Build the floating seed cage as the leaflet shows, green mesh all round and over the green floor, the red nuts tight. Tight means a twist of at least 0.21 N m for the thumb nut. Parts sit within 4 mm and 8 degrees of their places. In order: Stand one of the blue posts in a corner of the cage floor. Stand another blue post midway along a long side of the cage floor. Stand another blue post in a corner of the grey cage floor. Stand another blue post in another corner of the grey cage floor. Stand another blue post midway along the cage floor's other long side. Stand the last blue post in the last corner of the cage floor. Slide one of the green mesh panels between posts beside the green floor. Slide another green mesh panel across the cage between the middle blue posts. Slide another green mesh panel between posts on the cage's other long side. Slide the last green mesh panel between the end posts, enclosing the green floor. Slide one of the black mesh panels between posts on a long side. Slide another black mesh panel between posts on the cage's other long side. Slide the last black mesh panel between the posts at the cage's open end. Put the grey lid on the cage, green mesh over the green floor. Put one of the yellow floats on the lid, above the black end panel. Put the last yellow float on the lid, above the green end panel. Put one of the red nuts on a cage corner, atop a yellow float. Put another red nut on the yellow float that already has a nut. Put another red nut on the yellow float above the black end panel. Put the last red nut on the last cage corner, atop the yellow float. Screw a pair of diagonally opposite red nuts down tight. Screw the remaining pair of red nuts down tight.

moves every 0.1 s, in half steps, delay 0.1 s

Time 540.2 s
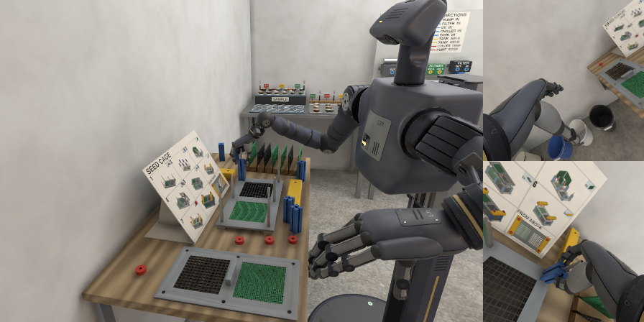C524 R493635557498600499403498522031t515524624i524569626m506569625r490543555l478542551e592618560 L535579325471595508592530477096t515512623i521394624m504394625r487393622l472396602e640578318

R498428504500502500500i500507499r500499504l500499504
R493432520498508500500t500497500r500499503l500499503
R488448535496514500500r500499505l501499505
R482472549494524502500
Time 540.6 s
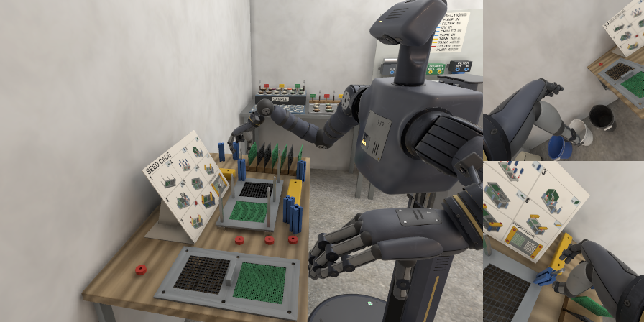C524 R493621558497600499403498525048t515515624i524578625m506578625r490541560l478540554e586613564 L535579325471595508592530477096t515512623i521394624m504394625r487393622l472396602e640578318

R479490561492530504500r500500504l501500504
R479504563492534504500
R477510563492536504500l500500501
R477514561492534504500
